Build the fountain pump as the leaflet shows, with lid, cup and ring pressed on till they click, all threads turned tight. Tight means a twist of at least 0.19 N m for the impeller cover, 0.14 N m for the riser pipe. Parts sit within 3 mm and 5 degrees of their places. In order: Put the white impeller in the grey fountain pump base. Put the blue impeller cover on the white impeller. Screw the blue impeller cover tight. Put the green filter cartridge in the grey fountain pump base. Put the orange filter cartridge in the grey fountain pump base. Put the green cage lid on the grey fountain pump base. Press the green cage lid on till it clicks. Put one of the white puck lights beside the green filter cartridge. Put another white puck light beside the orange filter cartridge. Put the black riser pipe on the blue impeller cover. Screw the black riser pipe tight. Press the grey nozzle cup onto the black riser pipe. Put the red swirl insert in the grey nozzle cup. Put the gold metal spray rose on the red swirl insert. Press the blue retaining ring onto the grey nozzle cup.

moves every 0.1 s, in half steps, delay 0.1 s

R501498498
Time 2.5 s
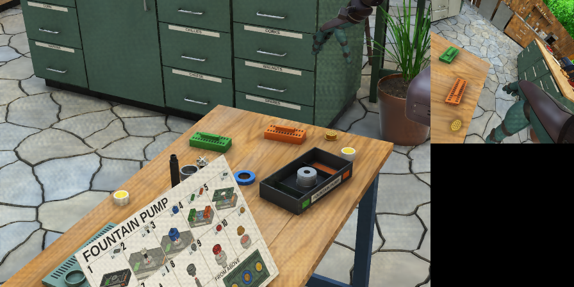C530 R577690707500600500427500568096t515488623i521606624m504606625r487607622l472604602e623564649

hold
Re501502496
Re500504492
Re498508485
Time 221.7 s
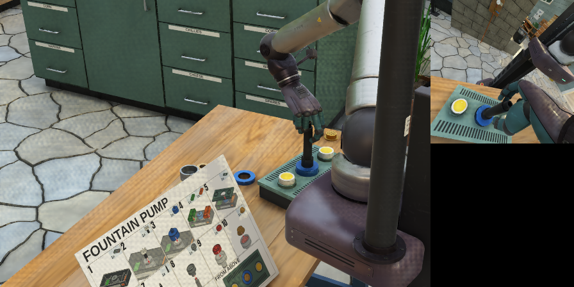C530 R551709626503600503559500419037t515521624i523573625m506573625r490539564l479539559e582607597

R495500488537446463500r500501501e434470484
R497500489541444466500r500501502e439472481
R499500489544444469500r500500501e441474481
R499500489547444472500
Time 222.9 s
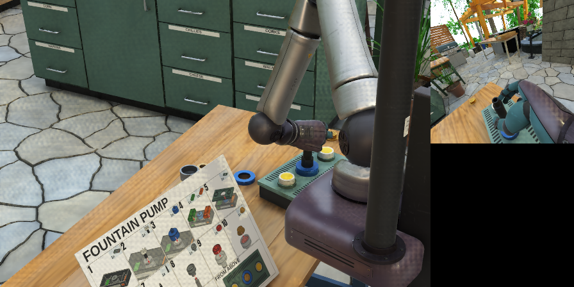C530 R551709625502560580600500498037t515521624i523573625m506573625r490540566l478539560e553600591

hold
hold
R502498499500500500500
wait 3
Rt500503500i500497500m500497500
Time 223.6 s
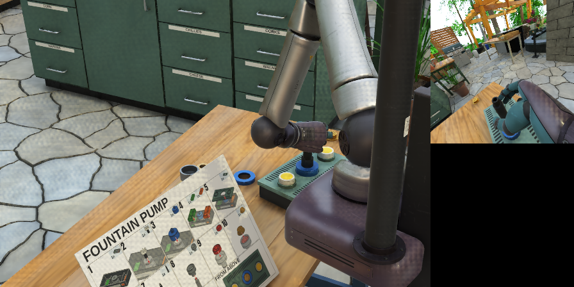C530 R551709625500558581600500499037t515521624i523573625m506573625r490540566l478539560e553601592

Rt500504500i500496500m500495500
Rt500504500i500496500
Rt500504500i500496500m500495500
Rt500503500i500496500m500495500
Rt500503500i500496500m500495500
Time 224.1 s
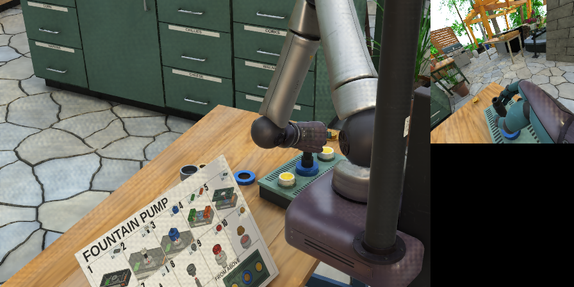C530 R551709625501558581600500499028t515525624i523568625m506567625r490540566l478539560e553601591

Rt500503500i500496500m500495500
Rt500503500i500496500m500499500
Rt500504500i500496500m500501499
Rt500499500i500495500
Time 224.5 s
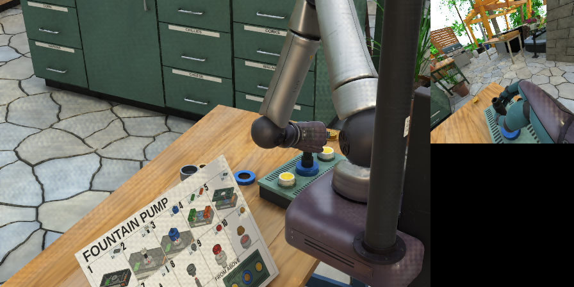C530 R551709625501558581600500499020t515528624i523563625m506564626r490540566l478539560e553601591

Rt501515496i499493498m500490497r500500499l501500499
Rt504535485i497483493m499481492r500500497l501500497
Rt505538481i497481491m499480491
Rt505538481i497480491m499480490r500500497
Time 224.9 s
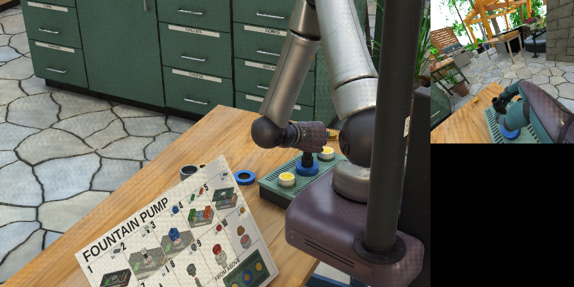C530 R551709625501558581600500499016t515531624i523561625m506562625r490540565l479539558e553601592

Rm499480491r500500497l501501497
Rt504537482i497481492
Rr500500497
Rr500500497l500500498
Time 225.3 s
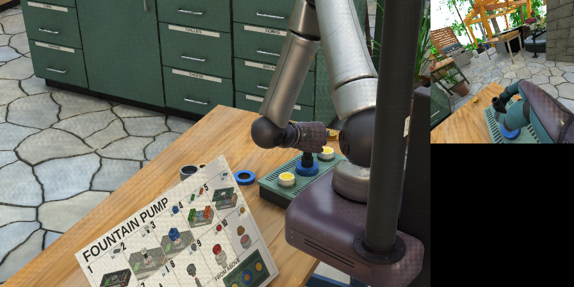C530 R551709625501559581600500499015t516531624i523561625m509562625r490540561l479540555e553601592

hold
Rt504537481m496480490r500501498l500500498
hold
Rt505539479i497480491m498479489r500501499l500501499
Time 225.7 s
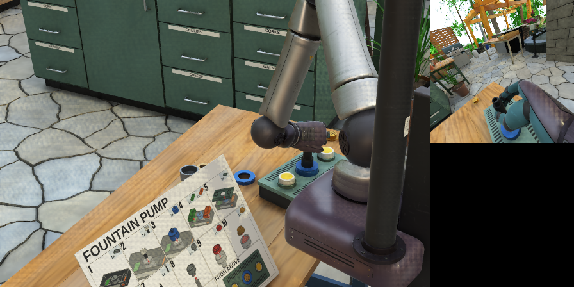C530 R551709625501558581600500499015t515532624i523561625m504562625r490540558l479540552e553601592

Rt507543475i497477490m503477488r499501499l500501499
Rt508547471i497474488m502474486
Rr499501499l500501499
Rt507549468i498473487m497473485r500501499
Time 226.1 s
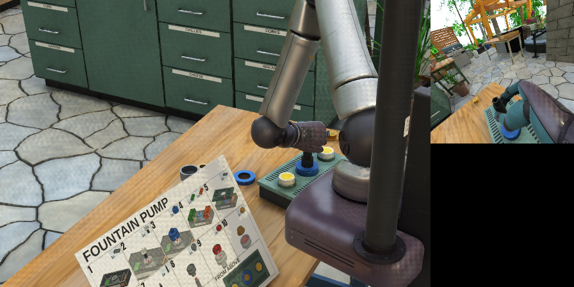C530 R551709625501558581600500499015t516532624i522561625m507562625r490541557l478541551e553601592

hold
Rr500496505l502497505
hold
Rr500496505l502497505
Rr501496505l502497505
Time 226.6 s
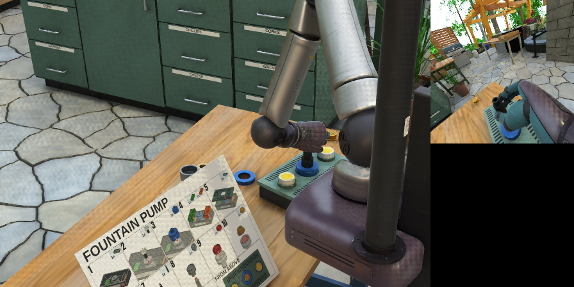C530 R551709625501558581600500499014t516532624i524561625m505562625r490539560l479539555e553601592

Rr501496505l502497505
Rr500496504l503497505
hold
hold
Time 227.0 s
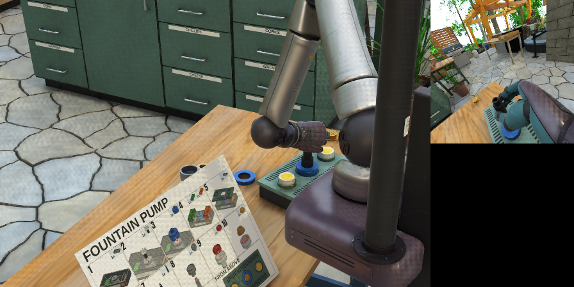C530 R551709625501558581600500499014t516532624i524561625m505562625r491533567l481534561e553601592

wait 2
R499498498502520501500
R495498496502540501500
R492498498500556500500
R492500498500560500500
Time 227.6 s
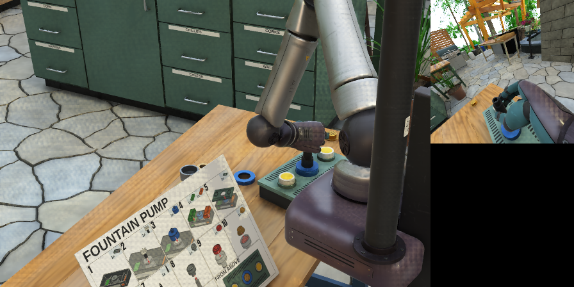C530 R551709625508558581600500490014t514533623i524561625m505562625r491533568l481534561e552602592

R492500498499562502500
R495500496500560500500
R495500496500544500500
hold
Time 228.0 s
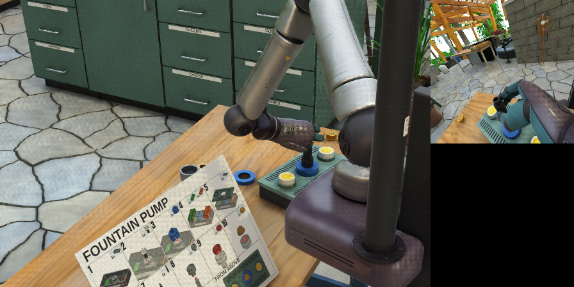C530 R550709625535558573590500457014t512534623i525561625m506564626r491533568l481534561e550606595

R502500494500510500500
hold
hold
hold
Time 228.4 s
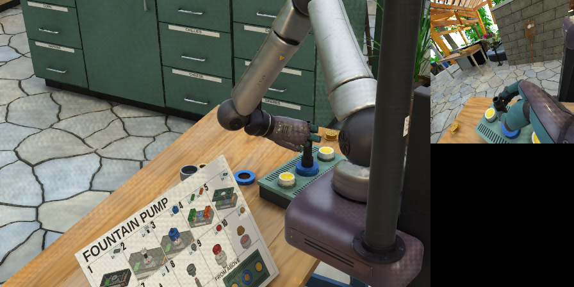C530 R550709625542559569586500448014t511535622i525562626m505565626r491533568l481534561e549607596

hold
R502502494501518498500e501518513
R499502496501536498500
R497502497501548498500
R496502499501552498500
